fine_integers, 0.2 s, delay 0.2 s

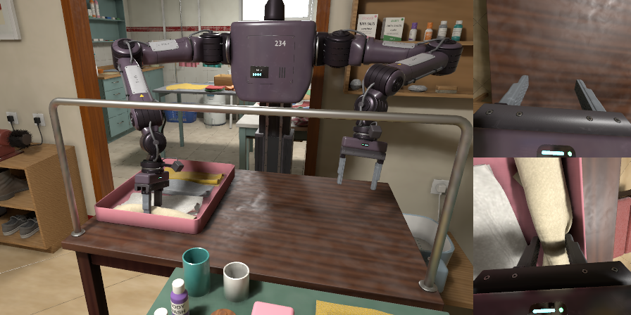R 518 -278 26, 28 4 -96, 96 -9 28, 42. L 405 289 134, 25 -8 -96, -2 -100 8, 79. Base. Camera 1268 158 510, -91 -22 -35, -23 97 0
51833,-27841,2598,21822,19957,3562,4205,40500,28934,13353,30357,-152,3947,7866,0,0,0

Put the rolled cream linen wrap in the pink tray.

51617,-27863,2699,21817,19947,3573,4604,40504,28946,13345,30347,-151,3948,7866,10,1,3
